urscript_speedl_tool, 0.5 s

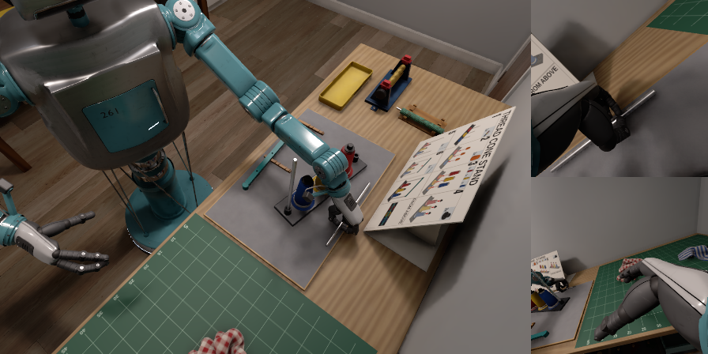R -361 651 269, 75 50 42, 49 0 -87, 96, tips 15 -12 123, 21 106 124, 4 106 125. L 224 855 387, -10 100 -2, -80 -7 60, 0, tips 18 -37 105, 19 -56 107, 6 -44 71. Base. Camera 860, 1 84 55, 100 -1 0

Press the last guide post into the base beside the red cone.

speedl(in_tool([0.000, 0.000, 0.000, 0.00, 0.00, 0.00]), a=5) # right
rq_move(0) # right
set_thumb([0.000, 0.000, 0.000]) # right
set_index([0.000, 0.000, 0.000]) # right
set_middle([0.000, 0.000, 0.000]) # right
speedl(in_tool([0.000, 0.002, -0.016, 0.00, 0.01, -0.01]), a=5) # left
rq_move(255) # left
set_thumb([0.000, 0.000, 0.000]) # left
set_index([0.001, 0.002, -0.001]) # left
set_middle([0.000, 0.000, -0.009]) # left
set_base([0.000, 0.000, 0.000])
